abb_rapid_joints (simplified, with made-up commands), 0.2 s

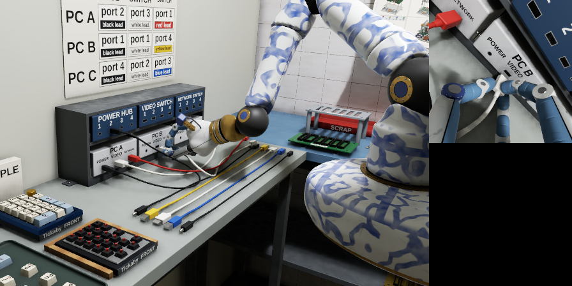R joints 30 55 34 129 4 -61 39, 611 25 39, 89 4 -45, 20 -93 30, 12, tips 0 -17 146, 8 4 141, -10 12 146. Torso joints 511. Base. Camera -35 862 383, 50 -82 -29, -84 -54 6
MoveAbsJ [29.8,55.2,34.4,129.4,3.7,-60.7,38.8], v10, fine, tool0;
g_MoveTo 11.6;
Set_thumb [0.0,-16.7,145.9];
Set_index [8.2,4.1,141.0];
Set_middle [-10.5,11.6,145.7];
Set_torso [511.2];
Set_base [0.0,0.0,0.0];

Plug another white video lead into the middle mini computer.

MoveAbsJ [29.9,56.0,34.2,129.1,2.5,-61.9,39.1], v20, fine, tool0;
g_MoveTo 0.0;
Set_thumb [0.0,-2.6,138.9];
Set_index [4.2,3.1,140.0];
Set_middle [2.5,-5.4,134.7];
